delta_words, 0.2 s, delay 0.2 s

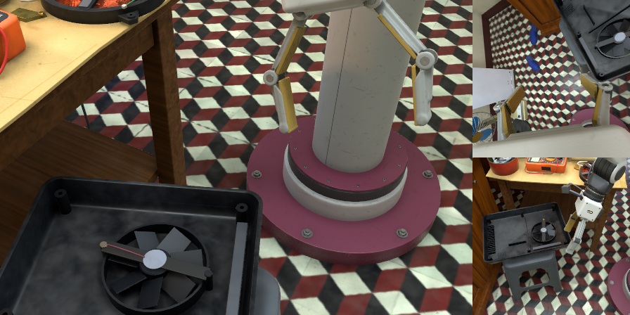R 122 357 427, 17 86 -48, -88 36 32, 129. Camera 1002, 0 69 72, 100 -1 0

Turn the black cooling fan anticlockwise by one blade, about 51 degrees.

R left 80 down 56 away 4 tipaway 5 cw 16 tipleft 4 close 68
